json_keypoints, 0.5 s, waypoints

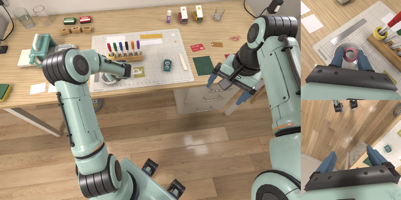R 363 12 1077, 0 0 -100, 0 100 0, 94. L 301 551 796, 8 68 -73, 99 -12 0, 43. Camera 6 39 1529, 37 28 -89, 61 -79 0
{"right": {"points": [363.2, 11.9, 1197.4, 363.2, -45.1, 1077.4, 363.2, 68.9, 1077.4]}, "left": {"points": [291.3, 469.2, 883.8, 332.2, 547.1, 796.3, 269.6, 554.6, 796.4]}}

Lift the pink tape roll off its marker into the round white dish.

{"right": {"points": [363.3, 12.0, 1197.3, 363.4, -45.0, 1077.3, 363.3, 69.0, 1077.3]}, "left": {"points": [291.9, 473.1, 865.8, 329.3, 549.9, 776.8, 272.5, 556.7, 777.2]}}
